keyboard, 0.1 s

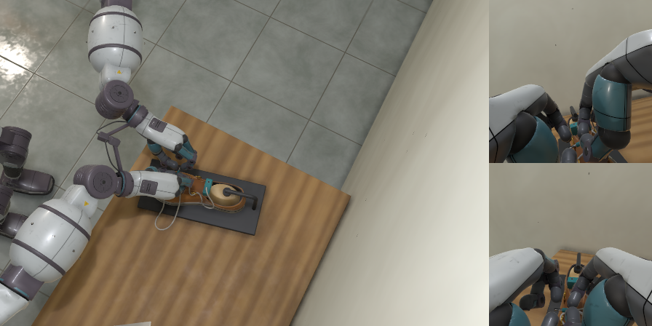R -103 1493 507, 32 84 44, 91 -14 -39, 0, tips 25 48 133, 28 68 136, 9 55 80. L -93 1495 533, 35 83 -43, -87 45 18, 3, tips 24 -41 133, 27 -75 135, 9 -55 91. Base. Camera 1613, 5 94 34, 100 -5 0

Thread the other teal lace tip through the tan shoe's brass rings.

R> d2 r1 s3 e1 L> d3 r1 w3 k1 l1 x1
